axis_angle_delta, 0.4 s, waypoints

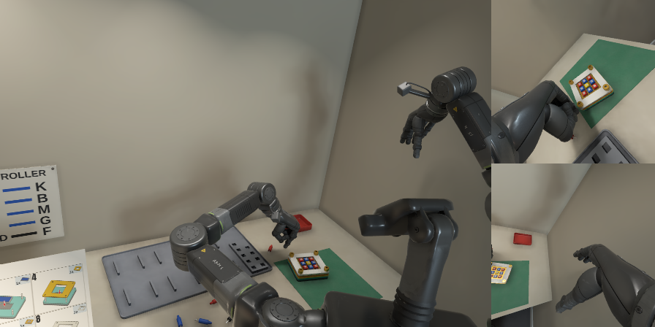R 545 -85 1294, 0 0 -100, 100 -1 0, 96, tips 15 -12 123, 21 106 124, 4 106 125, -13 107 122, -28 104 102. L 566 211 882, 0 0 -100, -37 93 0, 0, tips 22 -44 81, 17 -48 125, 6 -44 74, -10 -41 66, -22 -38 60. Base. Camera -459 280 1599, 92 8 -39, 14 -99 10

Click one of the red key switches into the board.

right position: 0.0 0.0 0.0
left position: 0.7 -4.8 -0.7; thumb: 0.0 0.0 0.1; index: 0.0 0.0 0.0; middle: 0.0 0.0 0.0; ring: 0.0 0.0 0.0; little: 0.0 0.0 0.0
base: 0.0 0.0 0.0
